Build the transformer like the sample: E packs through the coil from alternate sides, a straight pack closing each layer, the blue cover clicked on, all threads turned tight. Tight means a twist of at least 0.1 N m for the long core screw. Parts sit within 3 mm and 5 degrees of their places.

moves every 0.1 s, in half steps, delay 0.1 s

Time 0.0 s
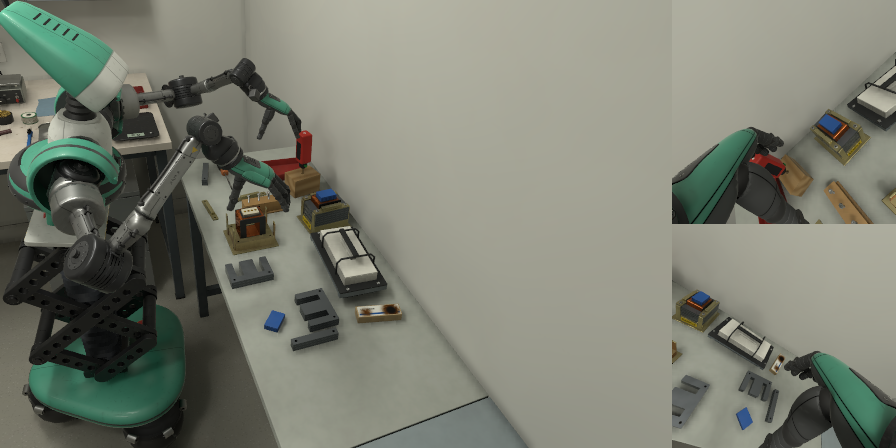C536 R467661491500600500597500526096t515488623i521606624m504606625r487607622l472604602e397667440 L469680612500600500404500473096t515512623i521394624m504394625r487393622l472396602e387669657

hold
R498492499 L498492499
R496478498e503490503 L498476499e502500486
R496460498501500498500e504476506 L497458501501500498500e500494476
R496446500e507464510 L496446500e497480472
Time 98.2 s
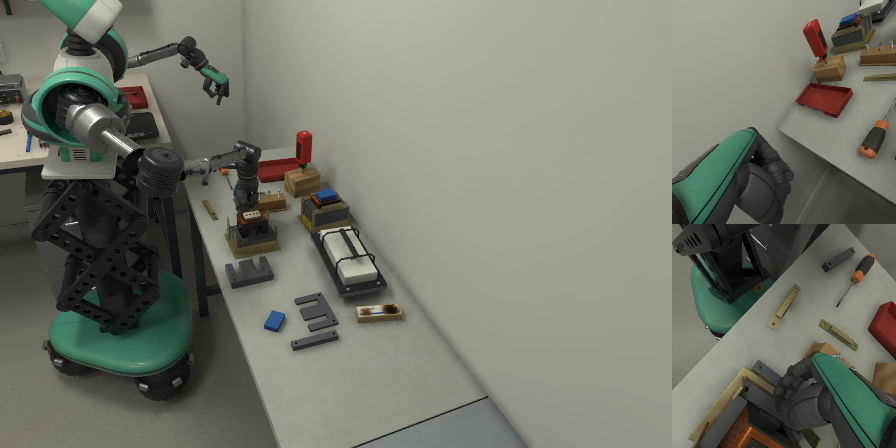C536 R448732575523584451465554576000t515546622i523554624m506554623r490540562l479539556e408658512 L403699709500600500400500503000t521456581i518453624m506456575r490460566l478461559e300679720

R488450521502502501500t500478503i502517501m500516502r500500502l500500502
R492426516502504501500t499474503i500515501m500519502r500500502l500500502e503472497
R503414493505516503500i500513500r500500502l500500502e492466479
R513416462511534505500r500500502e475468458
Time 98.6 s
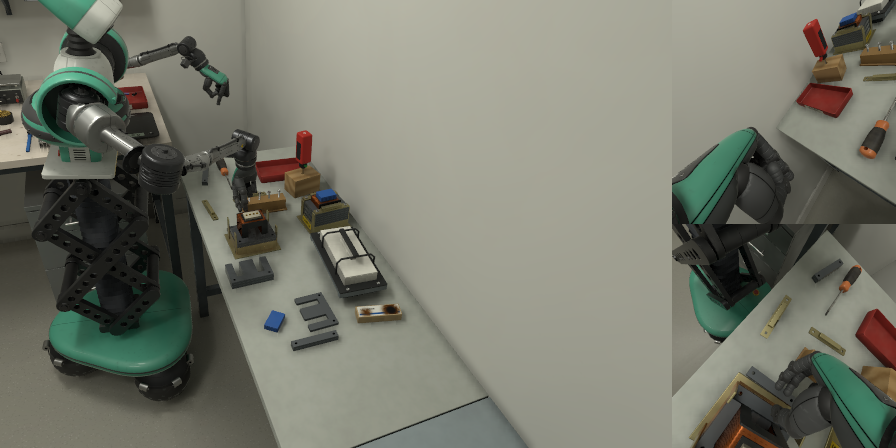C536 R446720579522585452467553578031t515524625i524570625m506571625r490540565l479539558e408653511 L403699709500600500400500503000t521456581i518453624m506456575r490460566l478461559e300678720

R522436438517548506500i500504500l500500501e461474445
R526462428520556505500
R527484427521558503500
R525496426522556501500
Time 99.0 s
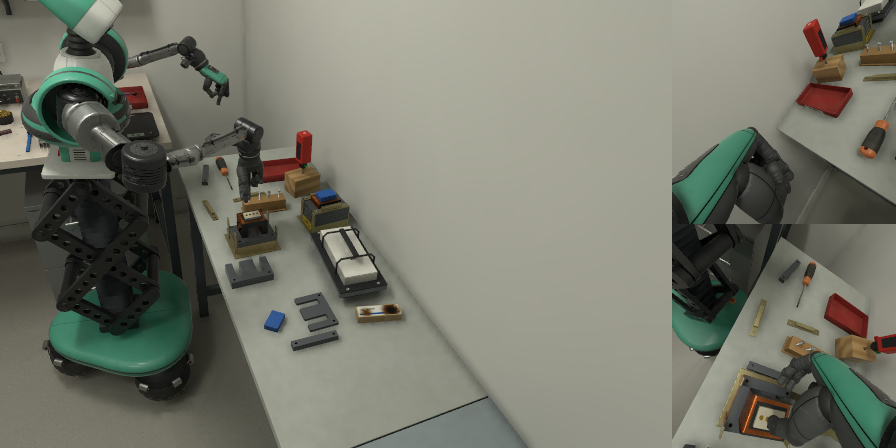C536 R450709564500592460501540592041t515519625i524575625m506575625r490540566l479539559e398649499 L403699708500600500400500503000t521456581i518453624m506456575r490460566l478461559e300679720

R524500428521556497500
R523504427521558497500
R523504427520558494500
R522506424519556491500
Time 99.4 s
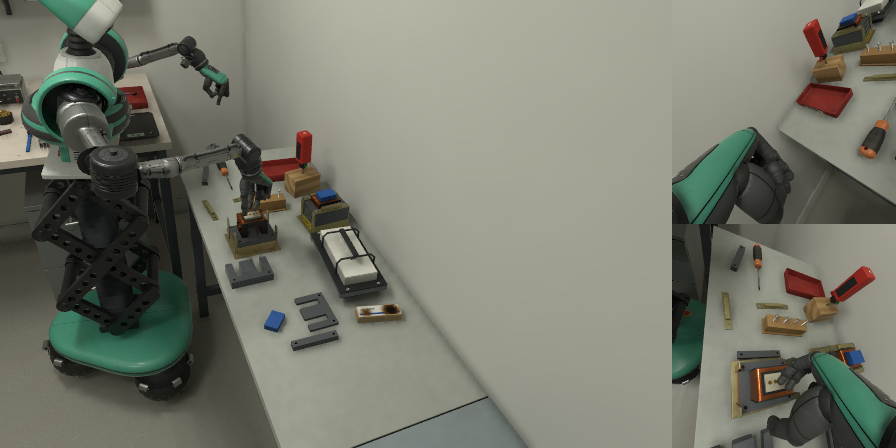C536 R454710551490597476536526590041t515519625i524575625m506575625r490540566l479539559e385647489 L403699709500600500400500503000t521456581i518453624m506456575r490460566l478461559e300679720

R521514426517556488500
R521528426516556485500
R518542427514556484500
R518546427515556483500
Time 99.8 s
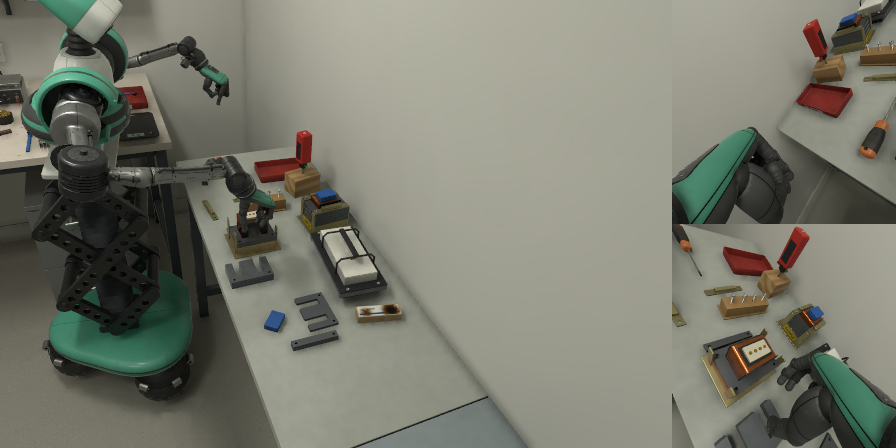C536 R459714535493599492571510569041t515519625i524575625m506575625r490540566l479539559e373644483 L403699709500600500400500503000t521456581i518453624m506456575r490460566l478461559e300679720

R516540437512550483500
R512532450508538486500
R507520470504524491500
R503508488
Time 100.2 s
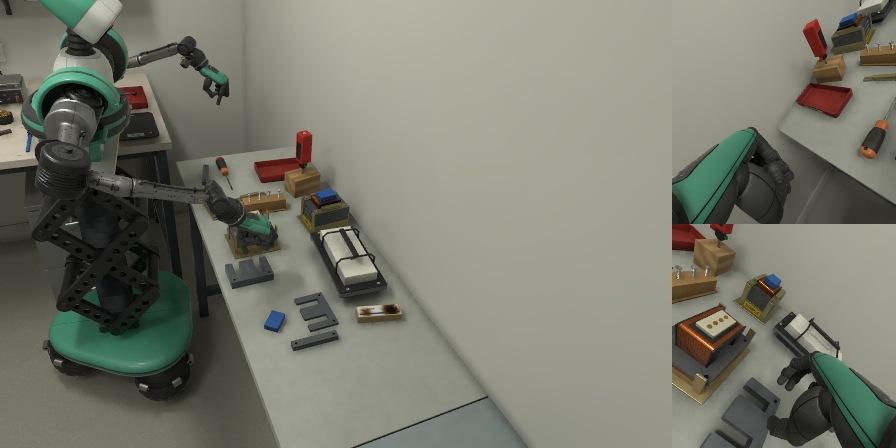C536 R462722523502600501590497543041t515519625i524575625m506575625r490540566l479539559e368642482 L403699708500600500400500503000t521456581i518453624m506456575r490460566l478461559e300679720

R501502498500502500500
hold
hold
R493514501
